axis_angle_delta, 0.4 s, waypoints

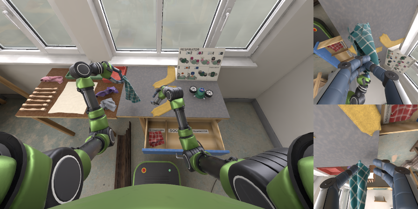R 577 23 934, 10 56 -82, -99 7 -7, 34, tips 0 -26 145, 12 25 147, -12 25 147. L 620 224 1083, 18 -51 -84, 89 -28 36, 0, tips 0 3 144, 12 2 146, -12 -3 147. Base. Head 0 57. Camera 104 1 1601, 54 0 -84, 0 -100 0

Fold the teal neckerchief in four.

right position: -0.1 -0.3 -0.2; rotation: 0.84 0.20 -0.51 0.3; gripper: 3.4; thumb: 0.0 -0.1 0.0; index: 0.0 0.1 0.0; middle: 0.0 0.1 0.0
left position: 0.0 0.0 0.4; rotation: -0.02 -0.97 -0.25 0.2; gripper: 0.0; thumb: 0.0 -2.3 -1.5; index: 0.0 1.8 -1.1; middle: 0.0 2.3 -1.3
base: 0.0 -0.1 0.0
